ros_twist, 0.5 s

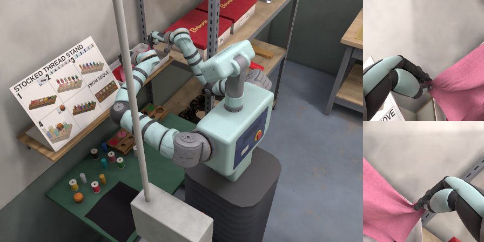R 610 -219 522, 54 9 -84, 84 -1 54, 0, tips 8 46 101, 17 33 102, 3 54 106. L 606 -30 531, 54 1 -84, -84 -2 -54, 0, tips 13 -35 103, 20 -43 105, 4 -41 104. Base. Camera -491 890 1544, 45 -54 -71, -78 -62 -2

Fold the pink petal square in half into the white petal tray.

right_twist: {linear: {x: 0.003, y: 0.000, z: -0.013}, angular: {x: 0.00, y: 0.03, z: 0.00}}
right_gripper: {position: 0.000}
right_thumb: {thumb_x: 0.000, thumb_y: 0.000, thumb_z: 0.000}
right_index: {index_x: 0.000, index_y: 0.000, index_z: 0.000}
right_middle: {middle_x: 0.000, middle_y: 0.000, middle_z: 0.000}
left_twist: {linear: {x: 0.021, y: 0.001, z: -0.016}, angular: {x: 0.00, y: 0.01, z: 0.00}}
left_gripper: {position: 0.000}
left_thumb: {thumb_x: 0.000, thumb_y: 0.000, thumb_z: 0.000}
left_index: {index_x: 0.000, index_y: 0.000, index_z: 0.000}
left_middle: {middle_x: 0.000, middle_y: 0.000, middle_z: 0.000}
cmd_vel: {linear: {x: 0.000, y: 0.000}, angular: {z: 0.000}}
